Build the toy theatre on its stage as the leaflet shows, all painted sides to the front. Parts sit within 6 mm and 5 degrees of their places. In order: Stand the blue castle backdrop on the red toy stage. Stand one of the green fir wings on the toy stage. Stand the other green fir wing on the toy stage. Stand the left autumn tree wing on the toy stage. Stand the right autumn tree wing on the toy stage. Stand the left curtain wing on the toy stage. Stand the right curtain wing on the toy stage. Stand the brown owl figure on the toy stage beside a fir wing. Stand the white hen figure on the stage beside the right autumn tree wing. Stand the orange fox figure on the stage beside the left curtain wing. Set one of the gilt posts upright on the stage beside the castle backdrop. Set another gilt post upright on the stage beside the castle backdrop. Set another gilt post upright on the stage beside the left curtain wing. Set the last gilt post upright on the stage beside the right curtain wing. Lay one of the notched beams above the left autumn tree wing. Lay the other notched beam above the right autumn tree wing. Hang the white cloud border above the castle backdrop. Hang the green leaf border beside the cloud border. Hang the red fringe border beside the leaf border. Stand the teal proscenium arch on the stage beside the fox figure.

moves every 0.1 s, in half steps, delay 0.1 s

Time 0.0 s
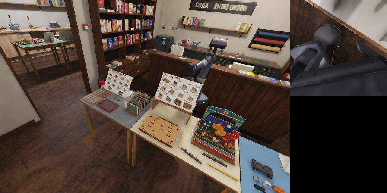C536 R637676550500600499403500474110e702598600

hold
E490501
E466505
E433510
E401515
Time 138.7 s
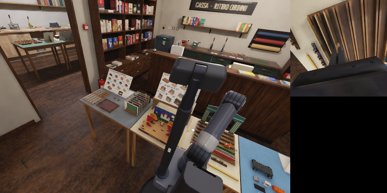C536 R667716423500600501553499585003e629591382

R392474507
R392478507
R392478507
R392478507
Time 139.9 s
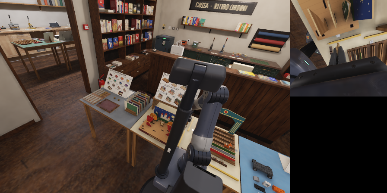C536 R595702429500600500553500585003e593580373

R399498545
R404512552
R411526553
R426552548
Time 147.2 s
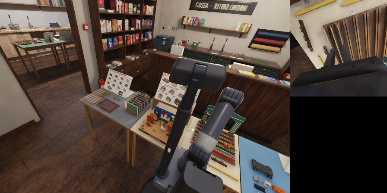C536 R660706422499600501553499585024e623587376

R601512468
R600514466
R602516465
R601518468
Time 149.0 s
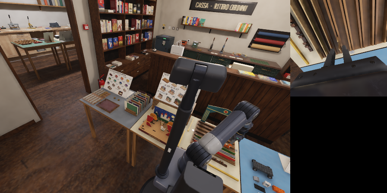C536 R709722406500600501553499585024e654606375

R497548499
R498548501
R498542501
R499534498
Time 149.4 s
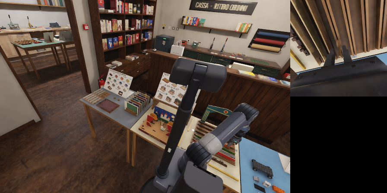C536 R709732407500600501553499585024e658611377

R499526498
R499518498
R497510499
hold
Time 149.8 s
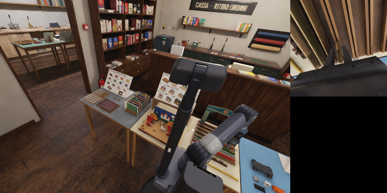C536 R709738406500600501553499585024e660615379

hold
R500498500500500500476
hold
hold
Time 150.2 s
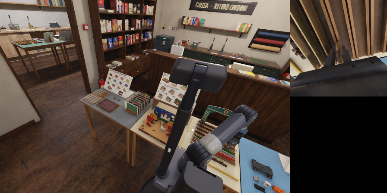C536 R709738407500600501553499585018e660615379

hold
hold
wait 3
R497484499
R497468499
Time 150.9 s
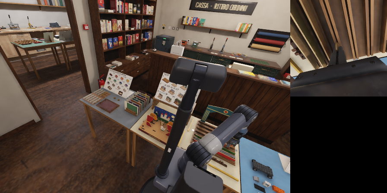C536 R709738407500600501553499585004e660615379

R493450498
R483442500
R455440504
R424446508
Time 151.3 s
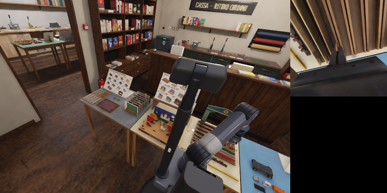C536 R708728407500600501553499585004e656609377

R403458509
R395472508
R392484507
R389490506
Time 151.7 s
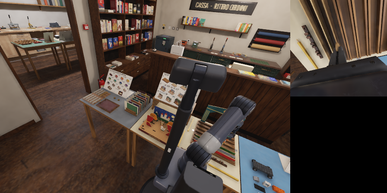C536 R685719409500600501553499585004e639595376

R389494506
R391496505
R389498506
R389498506
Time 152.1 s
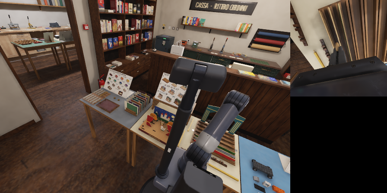C536 R664718410500600501553499585004e630589376

R389500506
R393500504
R391500505
R389500506
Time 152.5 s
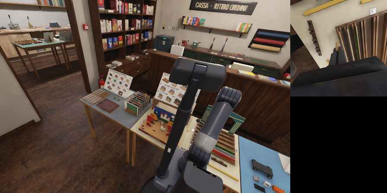C536 R640718411500600501553499585004e617585377

R390500508
R392500507
R390500508
R391500509
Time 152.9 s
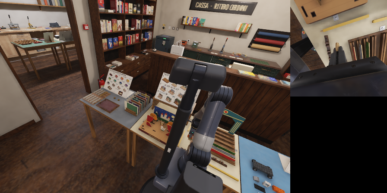C536 R612718412500600500553499585004e602583378

R392500513
R392500518
R394502523
R396502529
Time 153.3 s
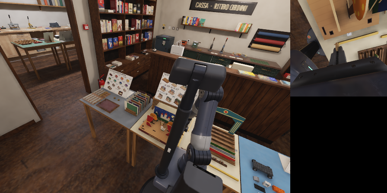C536 R591718415500600501553499585004e593583379

R397502539
R401502548
R406504559
R408506565
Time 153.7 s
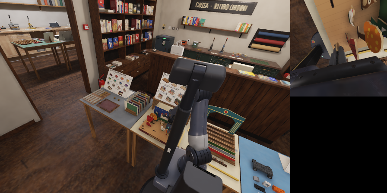C536 R569719422500600500553500585004e581586384

R412512570
R421518569
R436528559
R452536545
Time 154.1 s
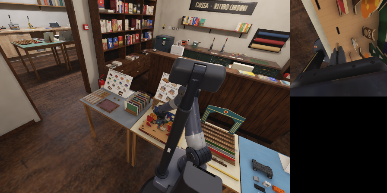C536 R549722437500600500553500585004e571594393

R473536525
R487528511
R497514503
hold
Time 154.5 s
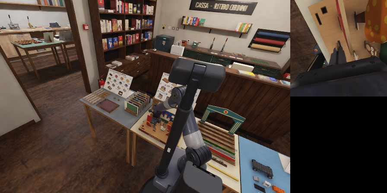C536 R542729443499600500553500585004e565601400

hold
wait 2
R504500499
hold
R504498499
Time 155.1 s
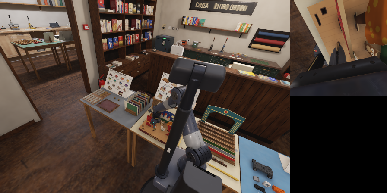C536 R542730444499600500553500585004e565602400

hold
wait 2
R501500497
R501502497
R501504497
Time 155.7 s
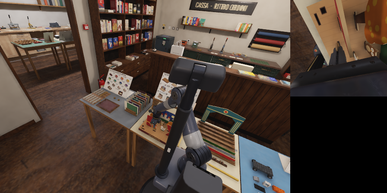C536 R542730444499600500553500585004e565601400

R501508497
R502510499
R500510500
R500508500
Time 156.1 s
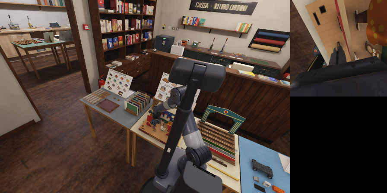C536 R542732443499600500553500585004e565603401

R501510497
R501510497
R501510497
R502510499
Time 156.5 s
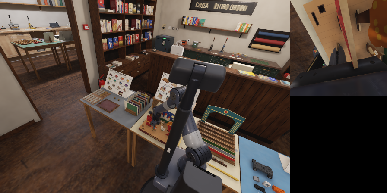C536 R542734444499600500553500585004e564604402

R502510499
R501510497
R501510497
R501508497
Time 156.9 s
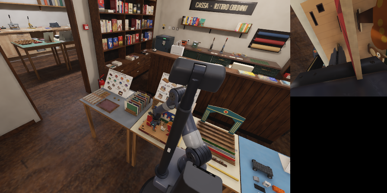C536 R542737443499600500553500585004e563606404

hold
hold
R502498499
hold
hold
R501500497
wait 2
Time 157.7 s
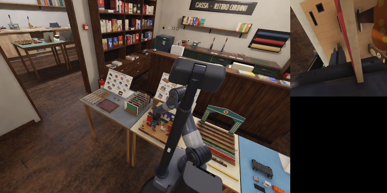C536 R542737444499600500553500585004e563606404

R501500497500500500512
hold
hold
R500498500
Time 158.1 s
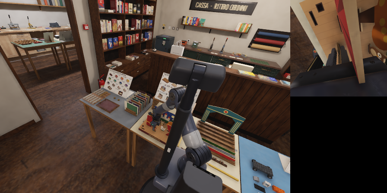C536 R542737443499600500553500585016e563606404

R500490500
R501478497
R505462496
R509448495501500502500
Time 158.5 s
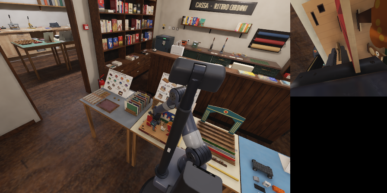C536 R542734443499600500553500585016e564605403

R514440493501500504500
R519440493502500506500
R529438498505502509514
R544432510509502514500
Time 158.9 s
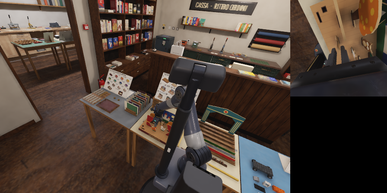C536 R546721442496600502553501585016e569596396

R559430523511500517500
R571434532511500519500
R575442537513502519500
R576446541513502519500
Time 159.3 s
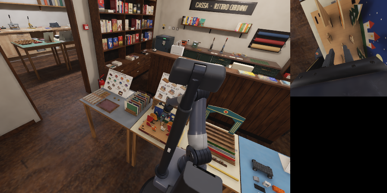C536 R559707448482598511553501585030e582587387

R578452544514500521500
R583454547514500521500
R583464549514502521500
R583476549516502520500
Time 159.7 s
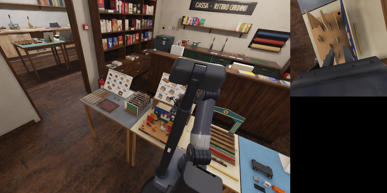C536 R577696459467592520554500584030e594585384

R585494548515502518500
R585512546515502518500
R574538535515500518500
R560560519514500516500
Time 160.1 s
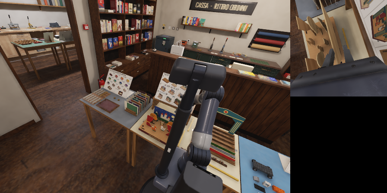C536 R595697469455584531555499584030e605589390

R543578502511500513500
R530590489511500513500
R518596485510500511500
R509596488508500510500
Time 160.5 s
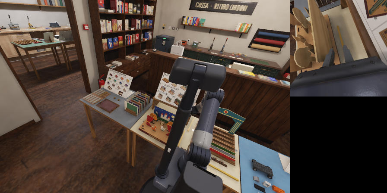C536 R604715470446575537555498584030e617600401

R502594499505500509500
R500592511503498508500
R500580517
R498562518499498503500
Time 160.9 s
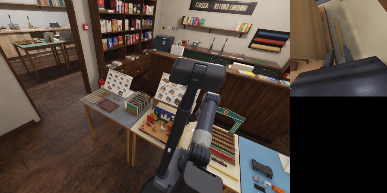C536 R604736471441571539554499584030e624616413

R498538513
R499514504501500502500
hold
hold
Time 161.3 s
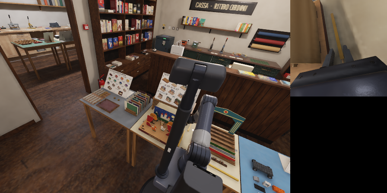C536 R604743474440570538553500585030e626625418

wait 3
R499498498
hold
hold
R500510500
R502520499
R502522499
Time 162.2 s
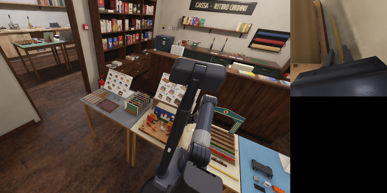C536 R604744474440570539554500584030e626626418

R501518497
R499510498
hold
hold
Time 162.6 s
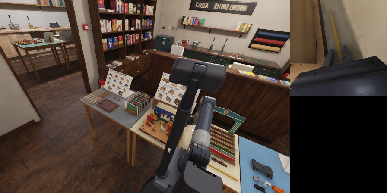C536 R604748474440570538554500584030e627630420

R501498497500500500470
hold
hold
hold
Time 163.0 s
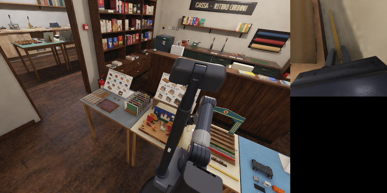C536 R604748474440570538554500584016e627630420

hold
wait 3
R499486496
R500472494501500497500
R502454487506498492500
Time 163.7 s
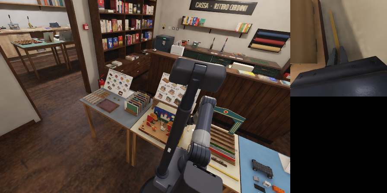C536 R604747474440570538554500584011e627629419

R501440480509496488500
R501422480511494483500
R498406484513492478500
R491400493512488474500
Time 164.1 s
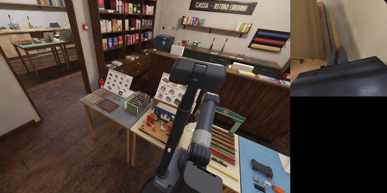C536 R605734471445573541551490585011e623615413

R482404504509486471500
R469414522509484467500
R457422534512484464500
R446434545513484459500
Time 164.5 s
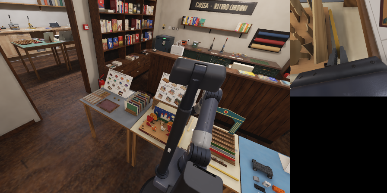C536 R601714472458580543538473588011e612598400

R437446548513482459500
R427454552515480459500
R424458549515478459500
R421458545512476457500
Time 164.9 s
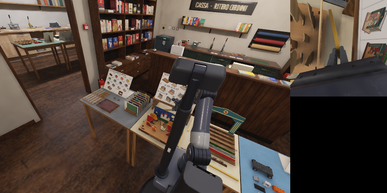C536 R587702483478586547515456588011e597592395

R419460540512474455500
R415462537511472454500
R417462534511470454500
R417466530508468452500
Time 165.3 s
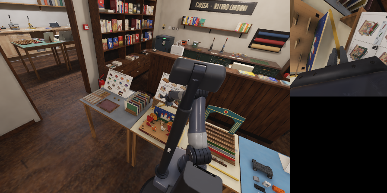C536 R568693492497586552481449584011e583592395

R418468521505466449500
R421472509503466448500
R428480496501468449500
R440490486496468448500
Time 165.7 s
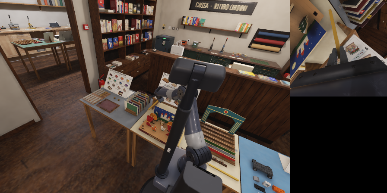C536 R550686497515581556443460572011e571596396

R451500477494468449500
R465520474494474453500
R479536478495482463500
R493538486497490480500
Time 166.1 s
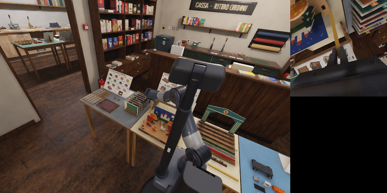C536 R538687492532574559418490557011e559601396

R499530492497494492500
R501514497499498498500
R501504497
hold
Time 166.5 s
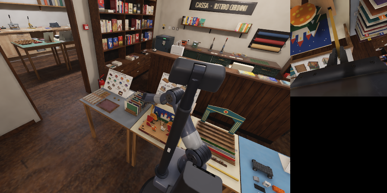C536 R537694491536571560415499552011e556604398

hold
hold
R502500499
R504502499
R504506499
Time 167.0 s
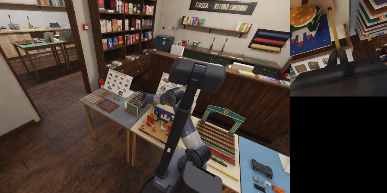C536 R537694491536571560415499553011e556604398

R502508499
R501510497
R501508497
R501508497
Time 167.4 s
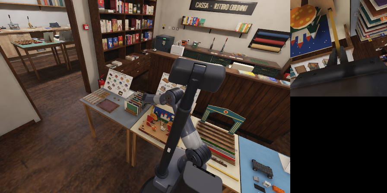C536 R537696491536571560415499553011e556605399

R502510499
R502510499
R501508497
R501508497
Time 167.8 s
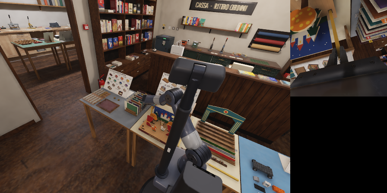C536 R537698491536571560415499553011e555606399

R501510497
R501510497
R501508497
hold
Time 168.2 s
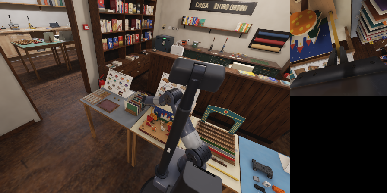C536 R537701491536571560415499553011e555607400

hold
hold
R502502499498500501513
hold
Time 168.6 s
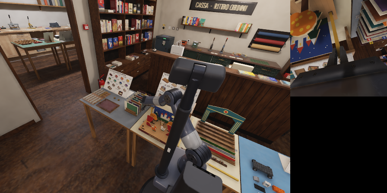C536 R537701491536571560415499553011e554607400

hold
hold
R501490497
R499474496
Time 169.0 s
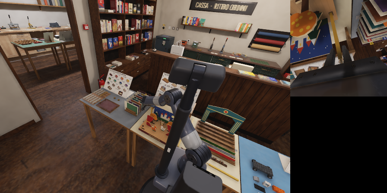C536 R537701491536572559415499553024e554608401

R497464491503502501500
R495460480503504503500
R503464467503506501500
R517468452503512501500
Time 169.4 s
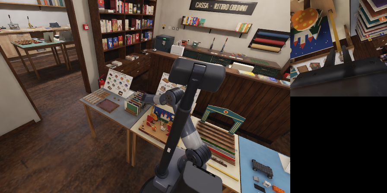C536 R536693487537571560416497555024e556602396

R539478437503518501500
R562488425502524499500
R578500421501526497506
R583508423501528496500
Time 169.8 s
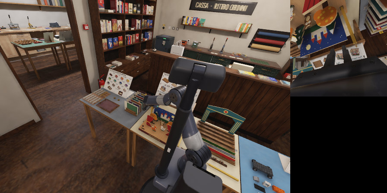C536 R546690474545570555425496566024e559596390

R587514424501528496500
R586518425501528496500
R587518424501528496500
R588518426499528498500
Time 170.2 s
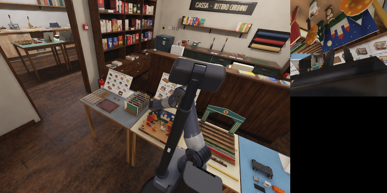C536 R565694457557568545440498580030e564591385

R588520426499530498500
R586520427501530496500
R586522425501528496500
R584524425499528498500
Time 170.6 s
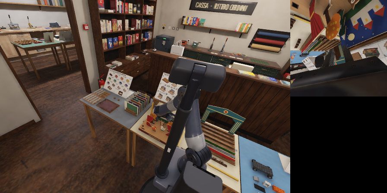C536 R586699440568567531460498592030e570588383

R581526424499528498500
R581528422499528496500
R579530423499528496500
R577534424499528498500
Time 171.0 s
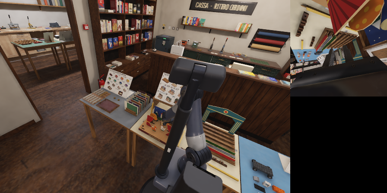C536 R602705425574565517478499598030e573588385

R576534422499528498500
R576534422499528498500
R576534422499528498500
R573534425499528498500
